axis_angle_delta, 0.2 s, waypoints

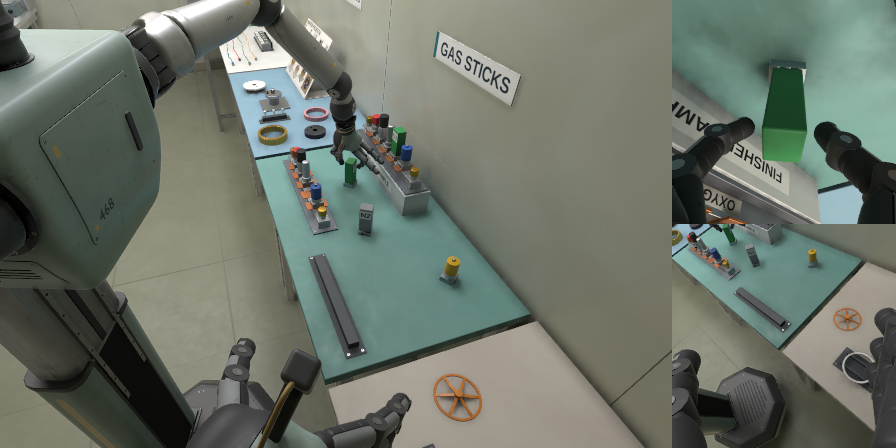R 423 -272 462, 25 77 -58, 91 -39 -13, 126, tips 0 -75 145, 23 74 147, 0 74 147, -23 74 147. L 458 676 94, 11 22 -97, -93 37 -2, 45, tips 0 33 145, 23 -103 129, 0 -30 147, -23 -102 129. Base. Camera 450 -425 798, -3 75 -67, 100 4 0

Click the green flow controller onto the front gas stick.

right position: 0.0 0.0 0.0
left position: 0.0 0.1 -0.1; rotation: 0.04 -1.00 -0.08 0.4; gripper: 4.6; thumb: 0.0 0.0 0.0; index: 0.0 0.0 0.1; middle: 0.0 0.0 0.0; ring: 0.0 0.0 0.0
base: 0.0 0.0 0.0
